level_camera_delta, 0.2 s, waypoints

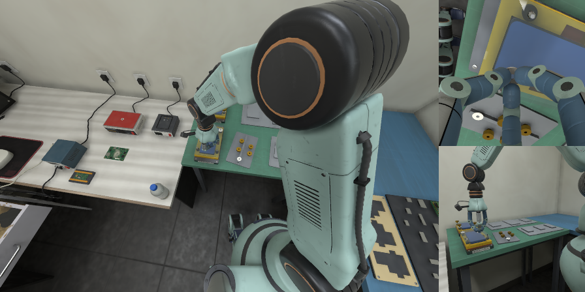R -50 591 334, 1 100 0, 30 0 95, 6, tips 0 -10 147, 10 6 147, -11 6 147. Base. Camera 1503, 0 87 49, 100 0 0

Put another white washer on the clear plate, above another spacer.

R457505505500500501494t500504498i494497497m506497497
